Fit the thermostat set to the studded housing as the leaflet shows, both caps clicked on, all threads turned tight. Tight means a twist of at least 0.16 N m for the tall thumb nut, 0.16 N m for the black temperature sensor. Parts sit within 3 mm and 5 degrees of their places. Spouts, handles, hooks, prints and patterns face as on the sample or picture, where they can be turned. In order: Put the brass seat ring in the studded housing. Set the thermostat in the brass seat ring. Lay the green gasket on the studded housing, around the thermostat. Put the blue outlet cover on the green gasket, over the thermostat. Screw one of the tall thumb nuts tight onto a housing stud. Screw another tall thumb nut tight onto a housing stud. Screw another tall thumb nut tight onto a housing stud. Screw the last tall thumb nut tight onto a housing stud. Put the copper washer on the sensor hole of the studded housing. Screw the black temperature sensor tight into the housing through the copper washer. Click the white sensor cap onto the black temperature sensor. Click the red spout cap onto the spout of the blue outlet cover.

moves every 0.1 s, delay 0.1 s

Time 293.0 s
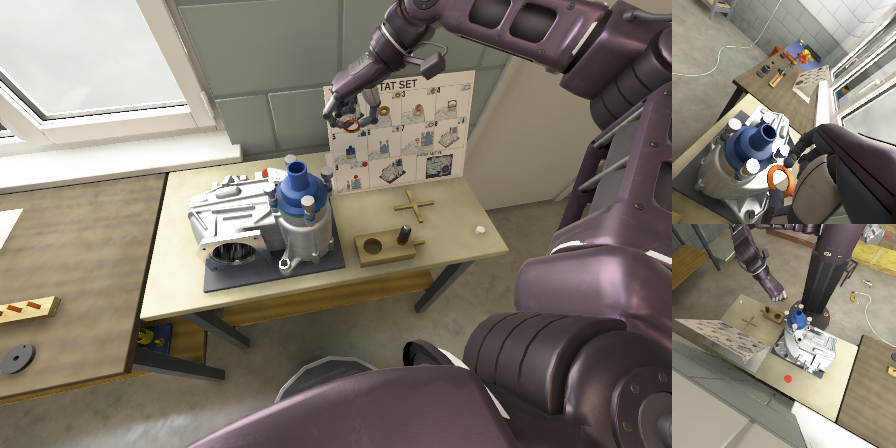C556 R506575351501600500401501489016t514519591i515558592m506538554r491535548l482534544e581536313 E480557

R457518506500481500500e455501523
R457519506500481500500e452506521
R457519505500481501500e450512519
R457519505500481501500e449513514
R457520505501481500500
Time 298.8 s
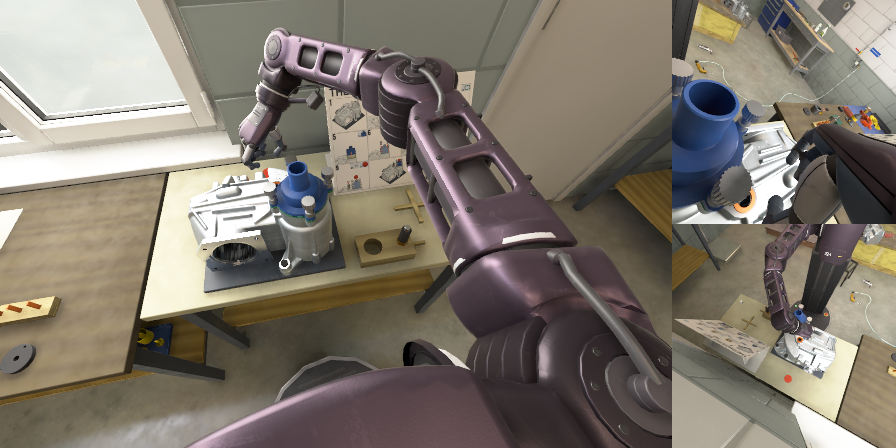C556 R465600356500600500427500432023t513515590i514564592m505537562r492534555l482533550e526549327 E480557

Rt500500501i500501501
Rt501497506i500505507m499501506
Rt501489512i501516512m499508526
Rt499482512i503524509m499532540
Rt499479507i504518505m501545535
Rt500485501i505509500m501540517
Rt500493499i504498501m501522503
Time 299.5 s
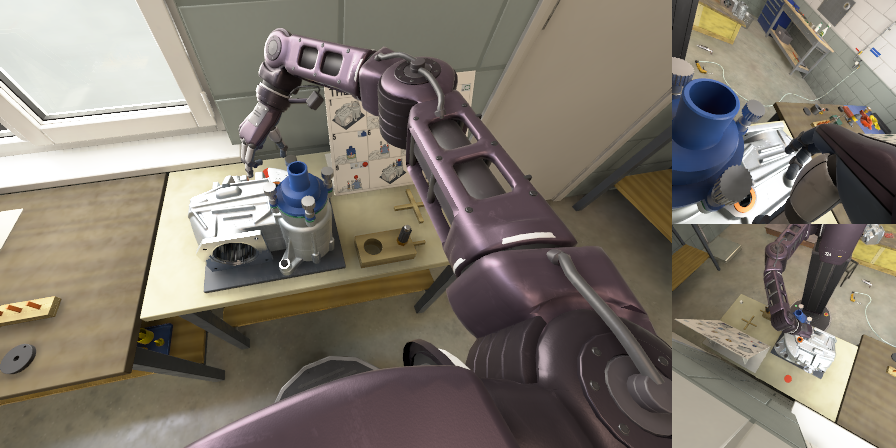C556 R465600356500600500427500432066t513497604i516589604m505563602r492534555l482533550e526550327 E480557

Ri503499500m500513499
Ri501502499
Rt500499500
Rt500499500
hold
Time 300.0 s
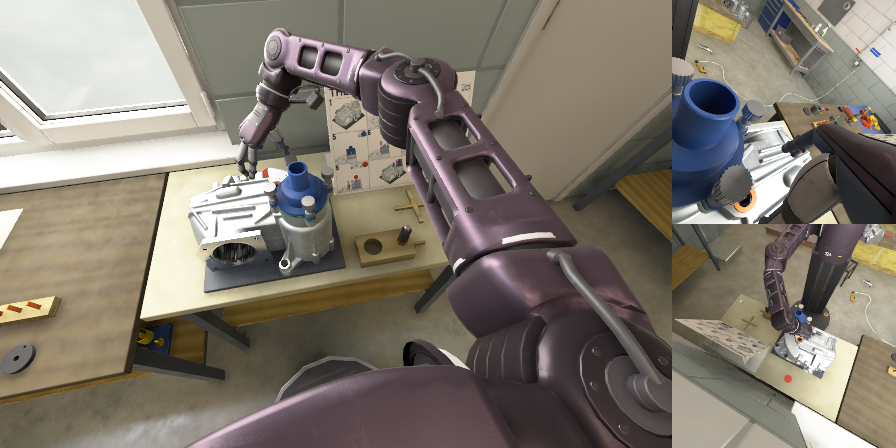C556 R465600356500600500427500432081t513489603i519585606m505590605r492534555l482533550e526550327 E480557

hold
R500493498t500511501i500492500m500489500
R500485498t500512501i500490500m500487500
R500472499500501500500t500513500m500488500e501479499
R501462498500502500500t500512500i501492499m500488500e502468498
R511456496500504500500t499513500i501490499m500488500e516463498
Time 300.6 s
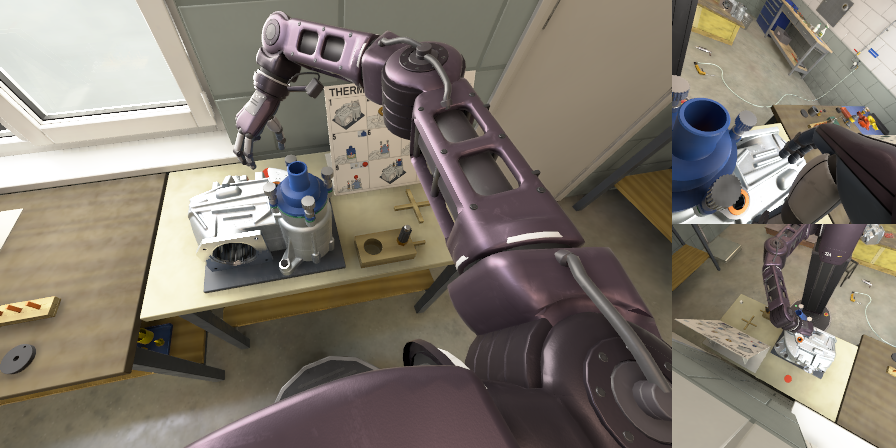C556 R466593356500600500426500433061t513503604i519575606m505577605r492534555l482533550e527546327 E480557

R524459493500506500500t500507500i500490500m500489500e535468498
R538474489500508500500t500505500i500495500m500495500e552477497
R548488487500509500500t500499500i499500500m501500500e562485493
R553497486499510500500t500505500i500498500m500498500r500500499l500500499e565492489
R553499486499510500500t500502500i500499500m500499500r500499500l500499500e561496485
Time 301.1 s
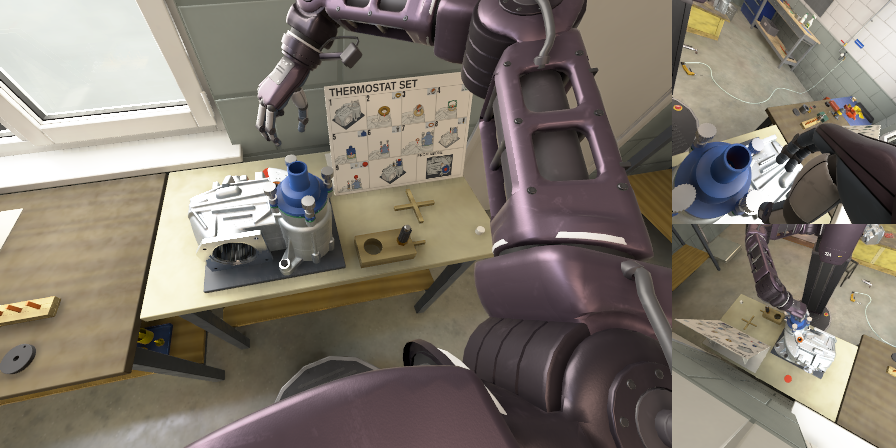C556 R482579352500600500418500442042t513512604i520566605m505566605r492534555l482533550e546531325 E480557

R553500486500509500500t500504500i500497500m500498500r500500499l500500499
R552500486500509500500t500501500i500499500r500500501l500500501
R552503486500509499500t499500500i501500500
R552509486499509499500t500499500i500501500e548509473
R548519487499509500500m500501500e543514473
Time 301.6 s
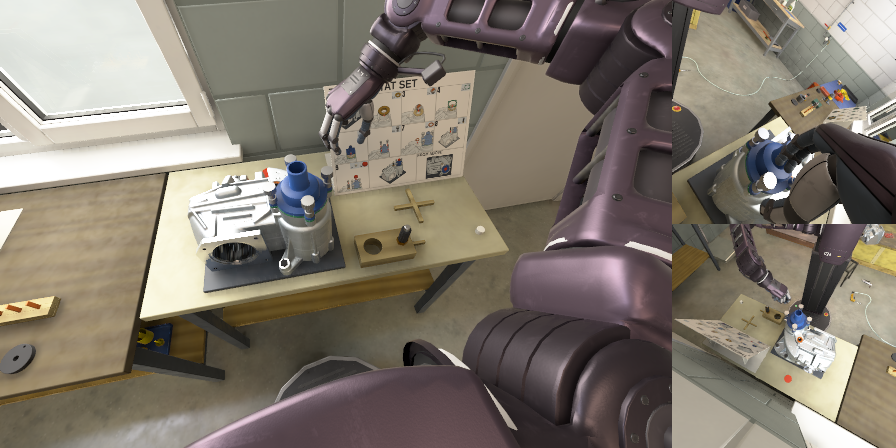C556 R510580345500600500410500457036t512515604i520564605m505564605r492534556l482533550e576531315 E480557

R542528489500509500500e536518475
R535537491500507499500e529520478
R529543492500506499500e521520483
R525547493500506499500
R524549494500506500500
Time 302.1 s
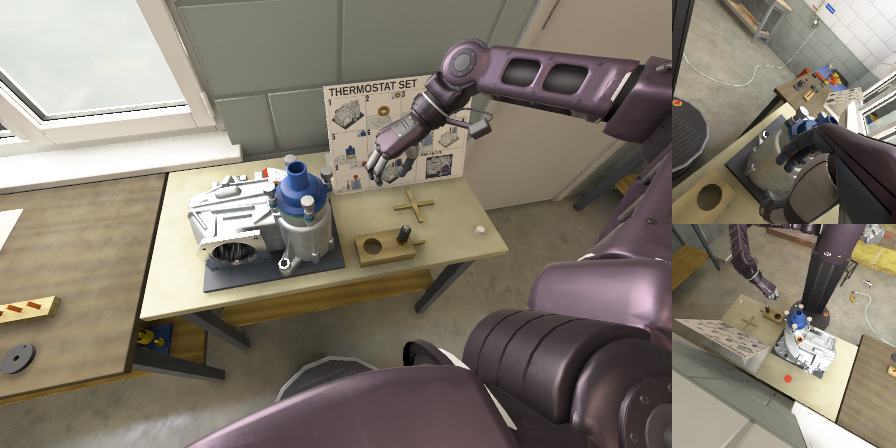C556 R529597340500600500405500470038t513514604i520564605m505565605r492534556l482533551e593540303 E480557

R523549494500505500500
R523549494500505500500
R521545494500505500500
R519540495500505500500
R513529496
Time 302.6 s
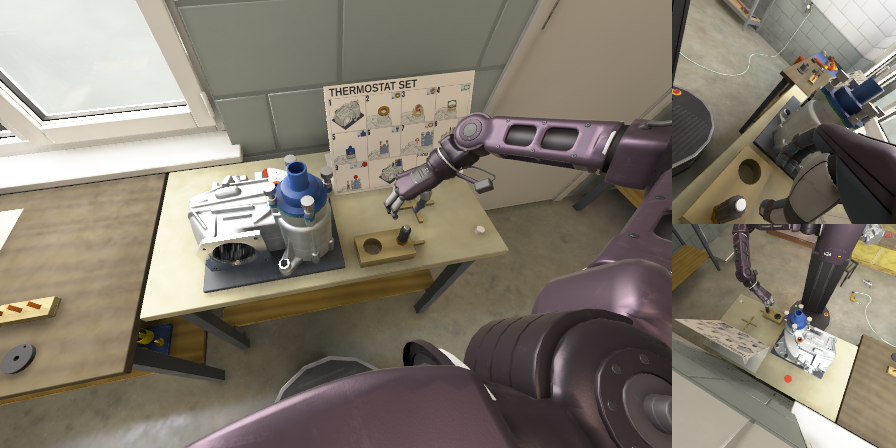C556 R541622337499600499402499479038t513514604i520564605m505565605r492534556l482533551e598549298 E480557

R508518497501502499500e501509497
R503507498
R501502499
hold
hold
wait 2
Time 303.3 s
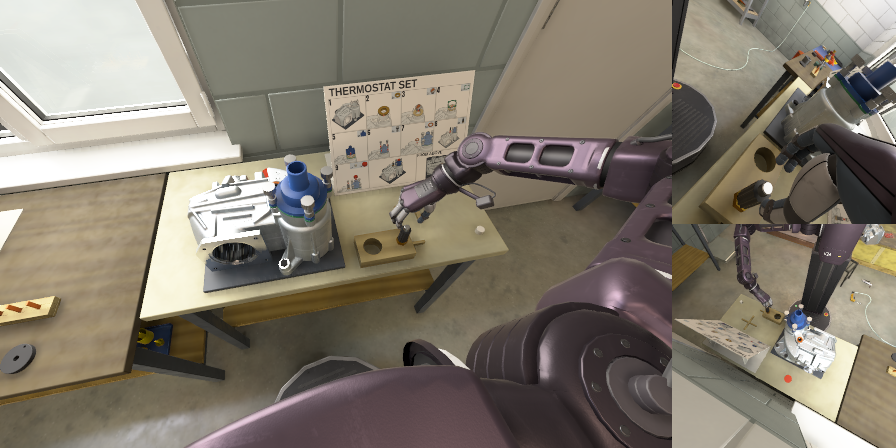C556 R544629337500600500402500482038t513514604i520564605m505565605r492534556l482533551e599553296 E480557

hold
R498499500
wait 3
R499506500
R499513501
R499518501499500500500
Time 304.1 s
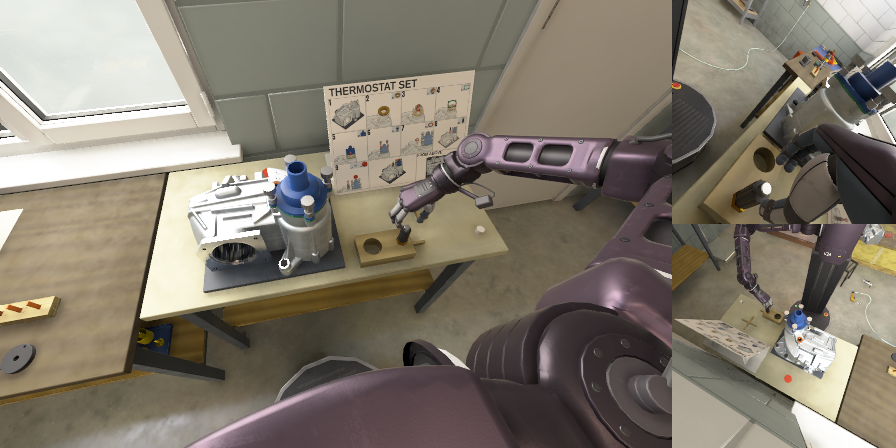C556 R544629337500600500402500482038t513514604i520564605m505565605r492534556l482533551e599553297 E480557

R499519500
R499518500
R499514499
R499508499
hold
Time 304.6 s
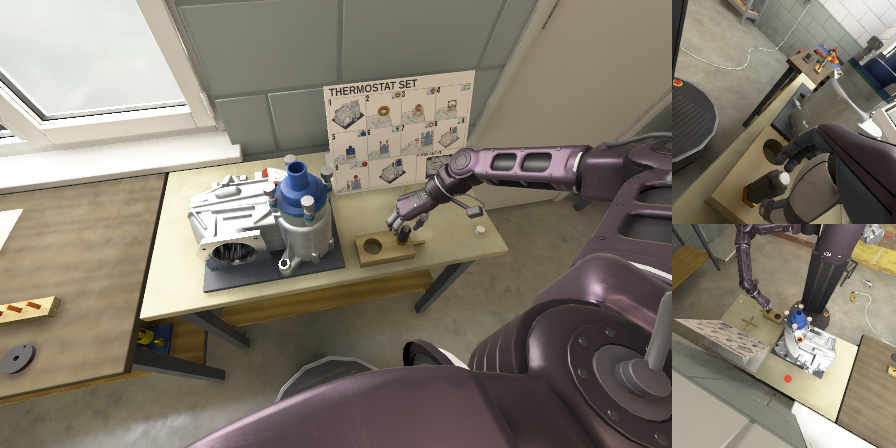C556 R544638337500600499402500482038t513514604i520564605m505565605r492534556l482533551e596556300 E480557

hold
Rt500506500i500494500m500494500
Rt500512500i500488500m500488500
Rt500512500m500488500
Rt500504499i500498499m500498499r500500499l500500499
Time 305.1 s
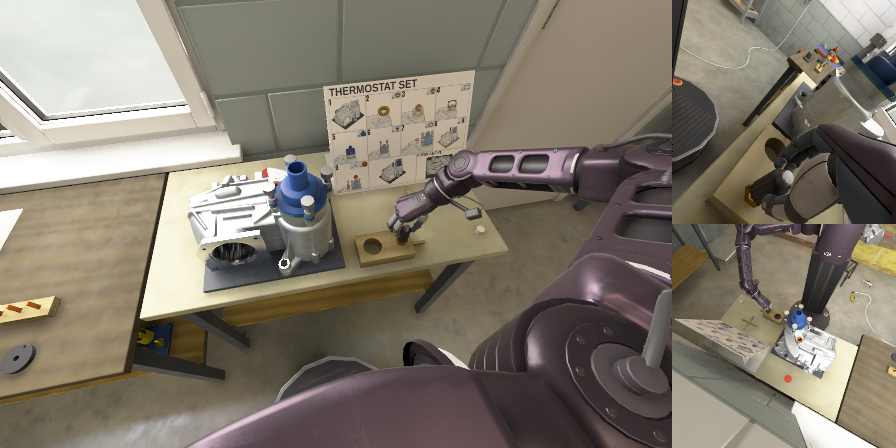C556 R544639337500600499402500482023t513521605i520557606m505557605r492534556l482533551e596556300 E480557

Rt501508498i499497499m500498499r500500498l501500498
Rt501513496i499496498m500497498r500500497
Rt501509498l501500498
Ri500494499m499495499r500500498l501500498
Rr500500498
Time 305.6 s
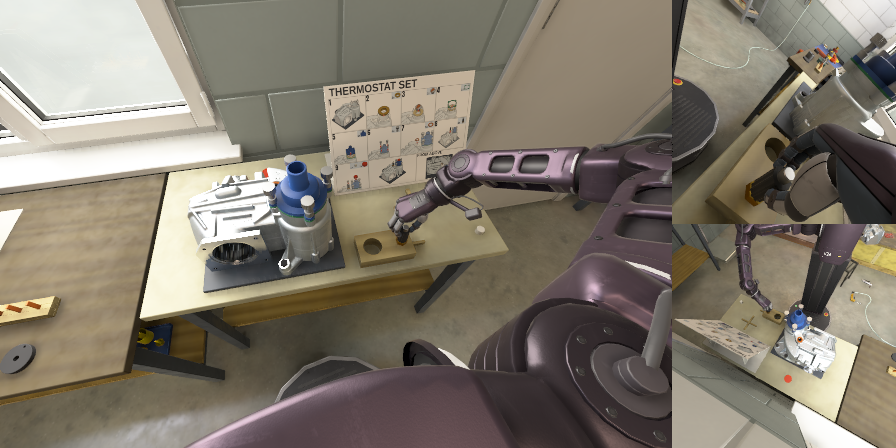C556 R544639337500600499402500482019t513524604i520556605m506556605r492534553l483533548e596556300 E480557

Rt501509498r500500498l500500498
Rr500500498l500500498
hold
R500496499r500500498l500500498
R500490499
R499481500
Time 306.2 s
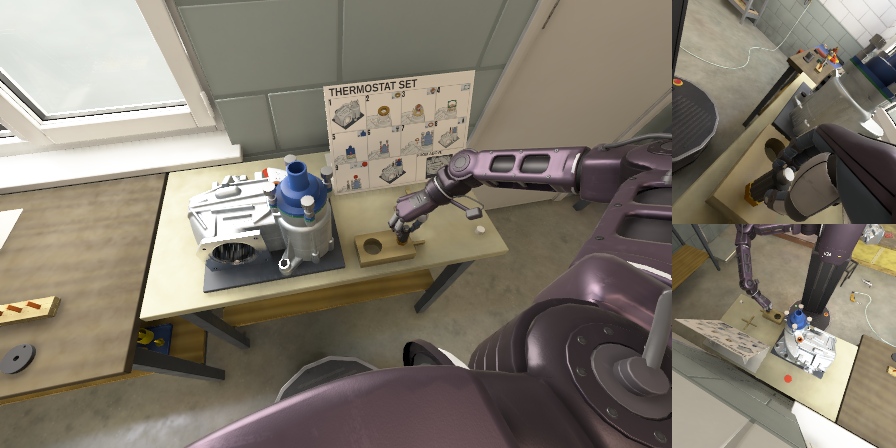C556 R544638337500600499402500482019t513524604i520555605m505555605r492533550l482533545e596556300 E480557

R499472500r500501498l500501499
R495465500500501500500
R488462501500503500500t500511497i499493498m500496498
R480460504500505500500t500513497m500495498r499501499l500501499
R473458506500507500500t501514496
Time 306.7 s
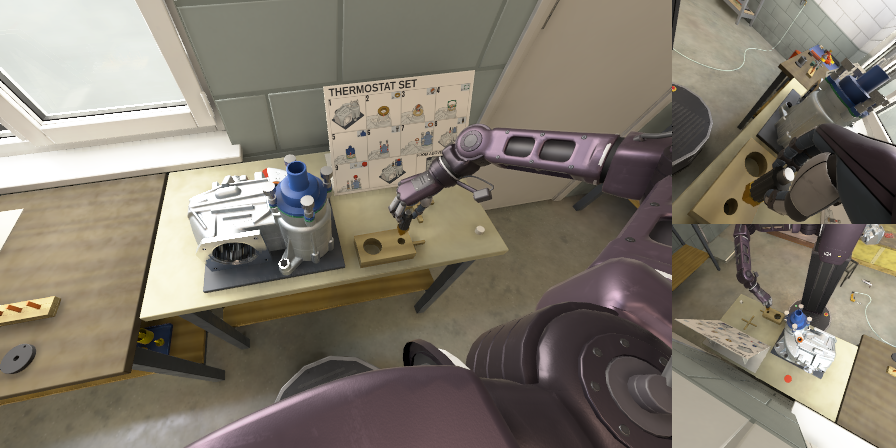C556 R541623338500600500401500485019t512524604i520555605m505555605r492534548l482534544e599552296 E480557

R468456507500508500500t501515496i498491498m500493498
R467455507500509500500r500501500l500501500e492484509
R467455507500509500500t502514496e490482511
R467456507500509500500e489483512
R467456506500508500500e486482513
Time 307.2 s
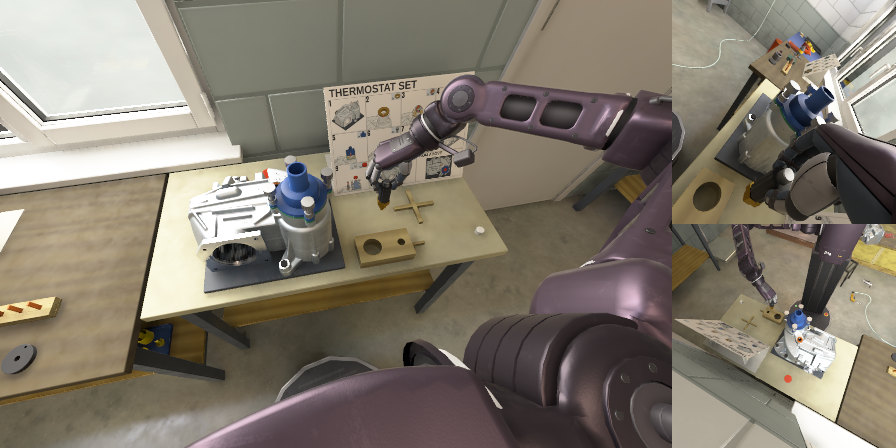C556 R525601342500600500400500499018t512524604i520555606m505554605r491536547l482535543e596546300 E480557

R467455506500508501500
R467456507500509501500
R467456507500509500500
R466456507500509500500
R465458507500509500500
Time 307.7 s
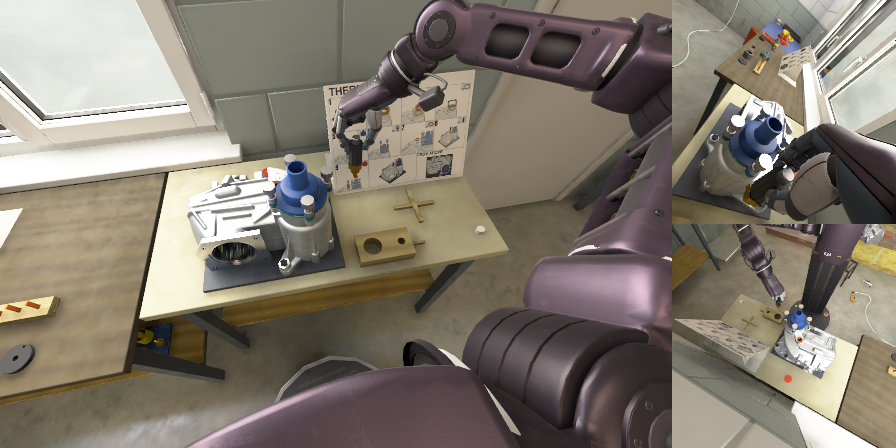C556 R509578346500600500401500514018t512524604i520555606m505554605r491536547l482535543e588535307 E480557

R461462508500510500500e470472513
R457469509500510500500e465471513
R452478510501511500500
R448486511501512501500
R447496511501513501500
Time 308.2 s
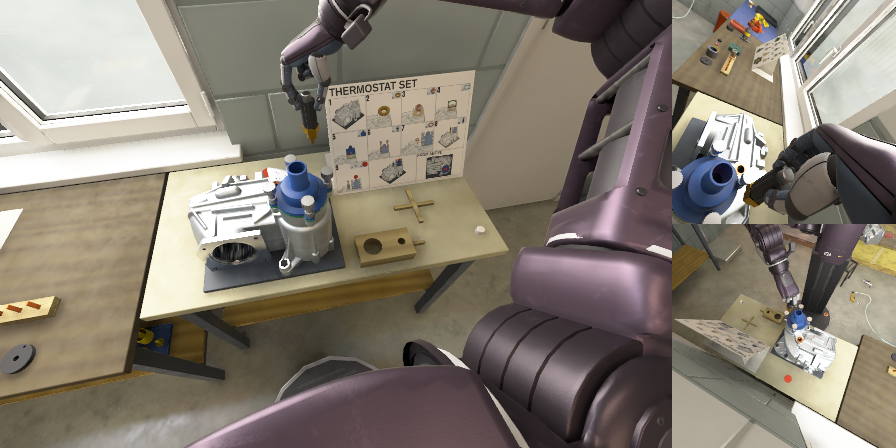C556 R487562351500600500405500532018t512524604i520555606m505554605r491536547l482535543e571522314 E480557

R449507511500512500500e453488511
R457522509500511500500e458495509
R469537506501509500500e469504509
R483548503501507501500e481512509
R494553501501505501500e488516509
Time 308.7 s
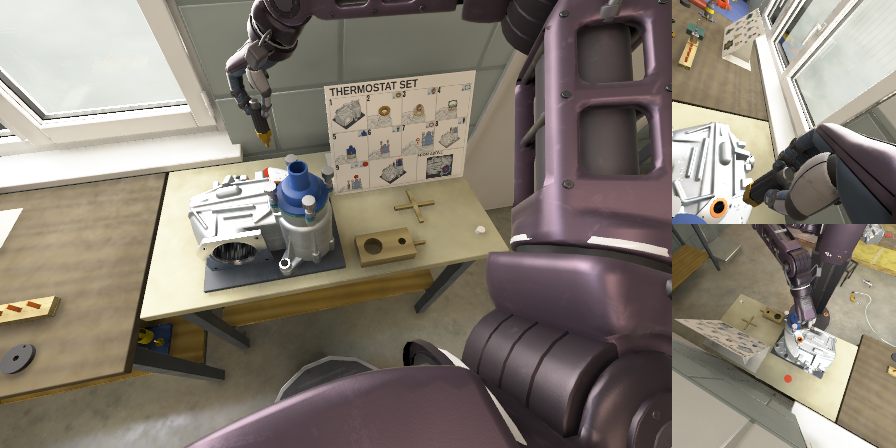C556 R466572356500600500413500550018t512524604i520555606m505554605r491536547l482535543e549518320 E480557

R499553499e492517508
R500548499500501500500e494520508
R500537498500501500500e497520507
R500526498e500519506
R500513498e502511503
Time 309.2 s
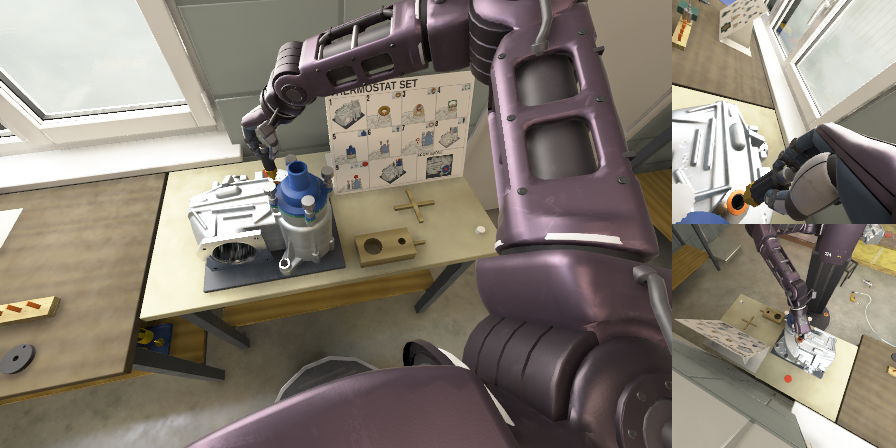C556 R466595356500600499415500553018t512524604i520555606m505554605r491536547l482535543e545526324 E480557

R500505499e501507502
Re501501500
hold
hold
R499504498t501516495i499490497m501493497
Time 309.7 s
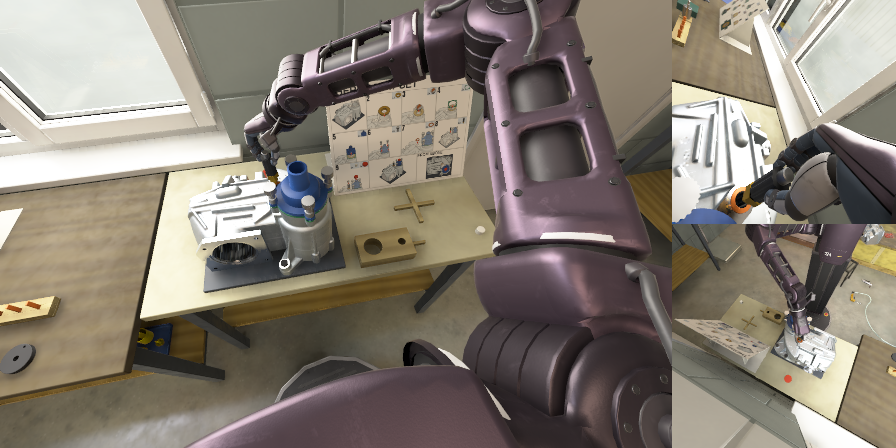C556 R466598357499600500415500553018t512524604i520555606m505554605r491536547l482535543e545530325 E480557

R500509498t501517495
R500510498
R500508498
R499506498
R499505498
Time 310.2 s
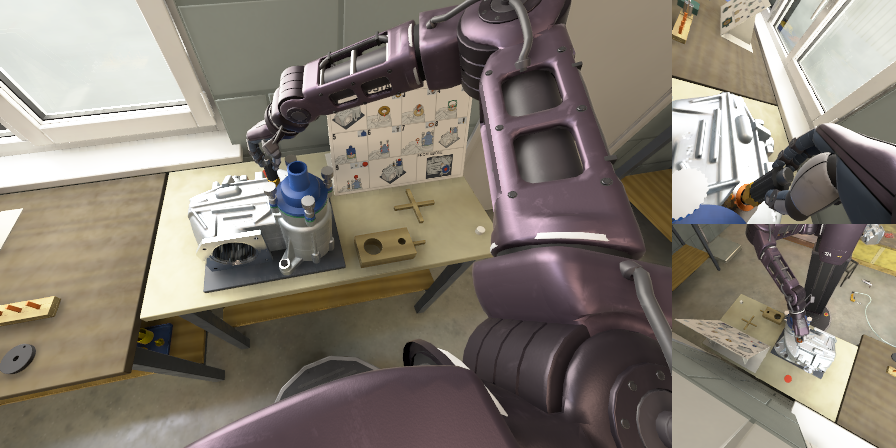C556 R466602356500600500415500553018t512524604i520555606m506554605r491536547l482535543e545531325 E480557

R499504499
R500505500
R500505500
R500504499
R499502499501500499500t503517494i498490496
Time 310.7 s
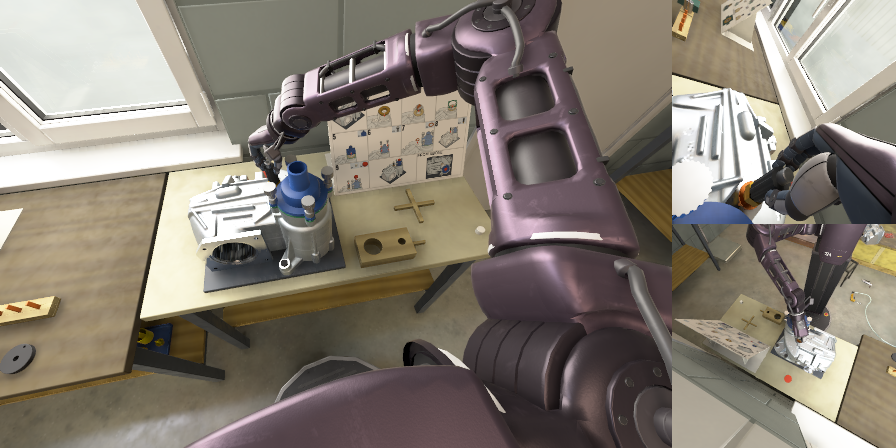C556 R466605357499600500415500553018t512524604i520555606m506554605r491536547l482535543e544533326 E480557

R499500498501501499500
R499499498500510500500
R499499498500521500500
R499499498500534500500
R498499499500545500500e479500501
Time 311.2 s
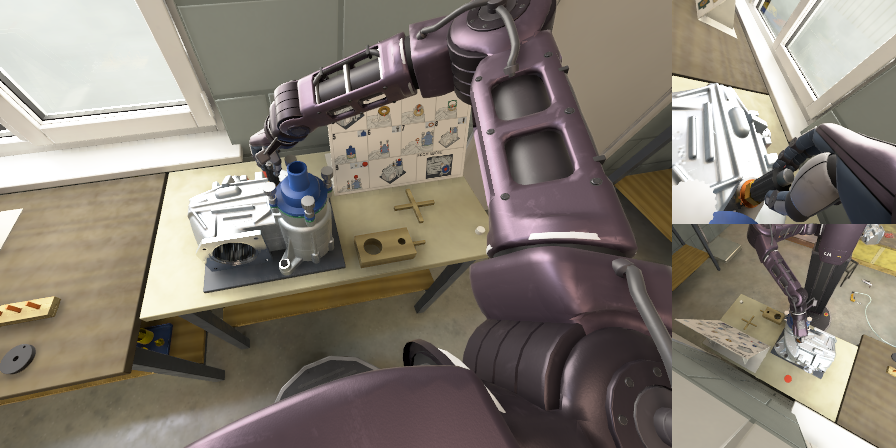C556 R466606356500600500427500569018t512524604i520554605m506554605r491536547l482535543e543533326 E480557

R498499499500550500500
R498499499501550500500e465500499
R499498499501542500500t504519494i499491498m499493497
R499498499501531500500
R499499499500517499500
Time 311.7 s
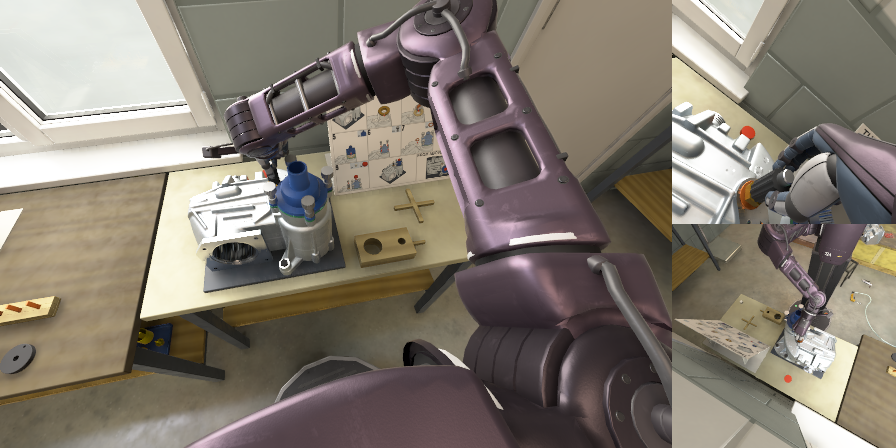C556 R466605357500600500497500600018t511523604i520554605m506554605r491536547l482535543e530534326 E480557

hold
R499499499500501500500
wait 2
Rt503510498i499496499m500497499
R498499499500499500500t500499500i500499500m500499500
R498499499500492500500t500498500i500502500m500502500
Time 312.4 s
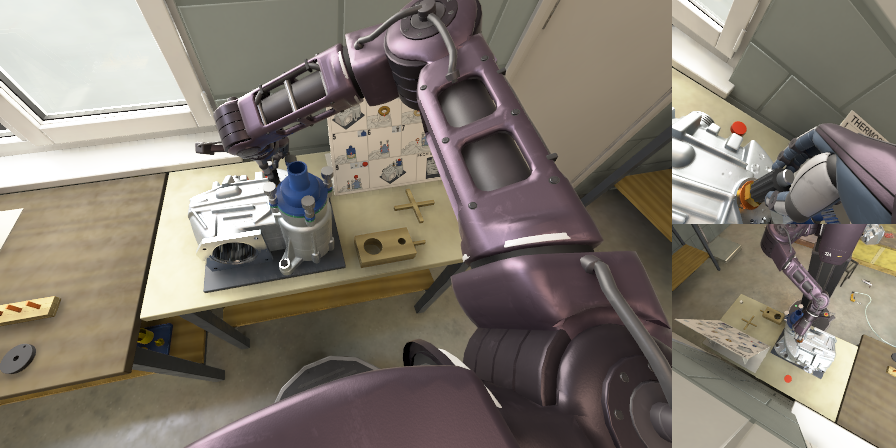C556 R466606357500600500507500600018t511523604i520554605m505554605r492536547l482536543e527534326 E480557

R499499499500485500500t500496500i500504500m500504500e510495500
R500499498500482500500t501493500i500509500m500509500r500500501l500500501
R501499499500482500500t502493500r500499504l501498504
R508499503500488500500t501497500r500499503l500499503
R514500508r500499505l501498504
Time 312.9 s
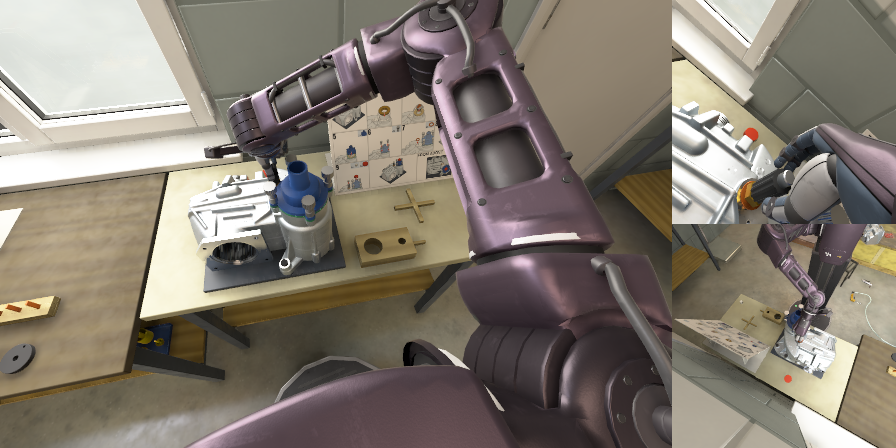C556 R466605357500600500483500599033t512516605i520562605m505562605r492535549l482535544e532533326 E480557

R511500515r500499504l500499503
R503500519r500499504
R494499510r500500502
R491499498501499500500l500500501
R492499489r500500501
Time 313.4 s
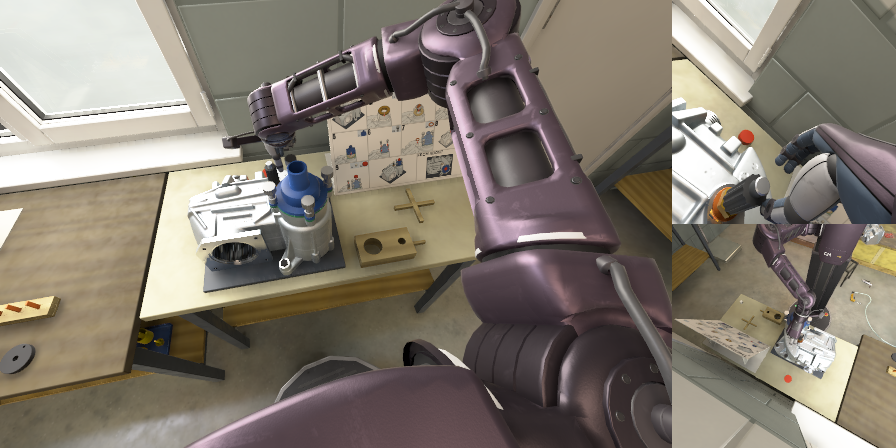C556 R469605363500600500479500598036t512515605i520563605m505563605r492534555l482533549e535534326 E480557

R493500485500499500500t503500500
R489500487
R485500492t506500500e487498499
R484499501500499500500t507501500
R487499508t506503500
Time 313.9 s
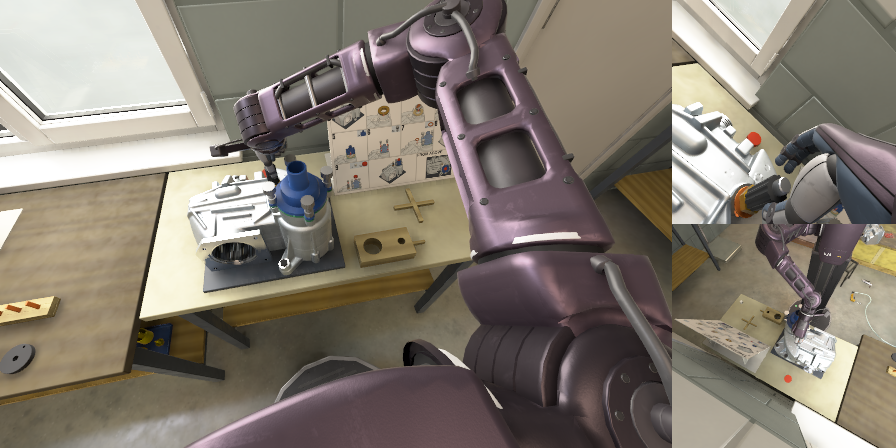C556 R464605359500600500478500597038t510513604i520563605m505563605r492534556l482533550e531534327 E480557

R489500507t504505500
R491500500
R497500489t499504500
R507499483501499500500t497501500
R522498491t497499500
